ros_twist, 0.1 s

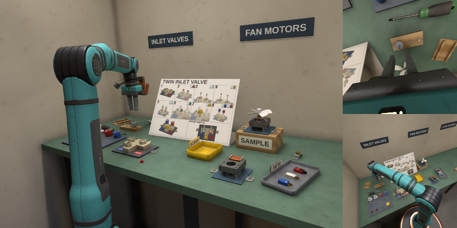R 563 348 122, 0 0 -100, -10 99 0, 26. Camera -300 -704 411, 72 65 -24, 66 -75 -7

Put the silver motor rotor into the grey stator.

twist: {linear: {x: -0.032, y: 0.002, z: -0.090}, angular: {x: 0.00, y: 0.00, z: 0.00}}
gripper: {position: 0.026}
